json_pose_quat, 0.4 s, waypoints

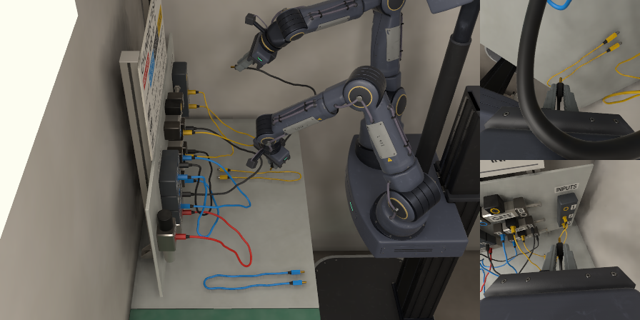R 518 -194 422, 60 -24 -76, -25 -96 10, 13. L 417 -58 143, -13 -33 -93, 69 -71 15, 13. Base. Camera 554 1254 1466, -2 -71 -71, -100 2 0
{"right": {"position": [0.518, -0.194, 0.422], "rotation": [0.091, 0.933, -0.101, 0.334], "gripper": 0.013}, "left": {"position": [0.417, -0.058, 0.143], "rotation": [0.132, 0.915, 0.359, -0.125], "gripper": 0.013}, "base": [0.000, 0.000, 0.000]}

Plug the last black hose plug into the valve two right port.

{"right": {"position": [0.558, -0.156, 0.373], "rotation": [0.022, 0.927, -0.050, 0.371], "gripper": 0.000}, "left": {"position": [0.433, 0.064, 0.258], "rotation": [0.051, 0.972, 0.223, 0.049], "gripper": 0.000}}
